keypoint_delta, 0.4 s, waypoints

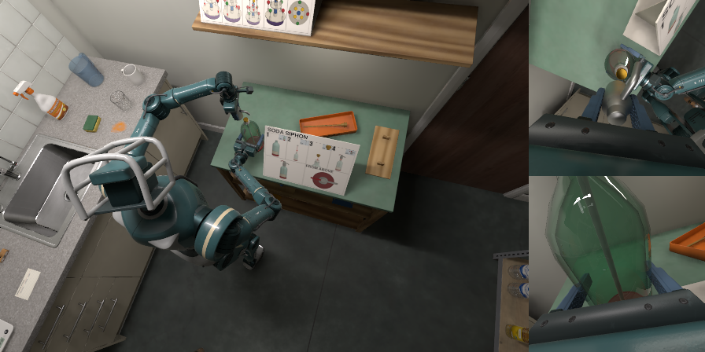R -223 1234 688, 37 17 91, 93 1 -37, 94. L -259 1018 680, 1 100 0, -8 0 -100, 43. Base. Camera 1331, -12 93 34, 99 13 0

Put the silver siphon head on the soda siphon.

R501500500513500494487500505 L529514495501501512499501490 B500500500
